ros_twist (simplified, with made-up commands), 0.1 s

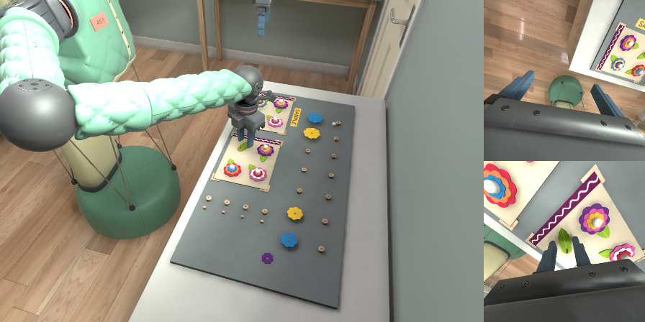R 693 -259 39, 0 0 -100, 82 -57 0, 31. L 668 177 208, 0 0 -100, 0 -100 0, 110. Camera 839 -1006 739, -14 68 -72, 98 21 0

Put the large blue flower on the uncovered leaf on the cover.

right_twist: {linear: {x: 0.044, y: 0.036, z: 0.054}, angular: {x: 0.01, y: -0.04, z: 0.09}}
right_gripper: {position: 0.031}
left_twist: {linear: {x: 0.000, y: 0.000, z: 0.000}, angular: {x: 0.00, y: 0.00, z: 0.00}}
left_gripper: {position: 0.110}
